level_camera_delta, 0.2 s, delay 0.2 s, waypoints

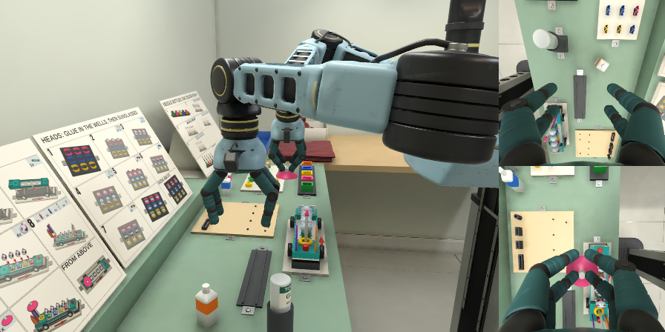R 97 261 922, 4 95 31, 99 1 -14, 6, tips 18 -11 131, 19 11 131, -19 12 131, -19 -12 132. L -16 249 566, 0 100 0, -99 0 14, 69, tips 19 43 131, 19 -43 131, -19 -43 131, -19 43 131. Base. Camera 450, 0 28 96, 100 1 0

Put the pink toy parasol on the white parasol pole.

R530503395500500499501t500500500i500500500m500497499r500504499 L500500499500500500499i500500500m500500500r500500500 B500500500
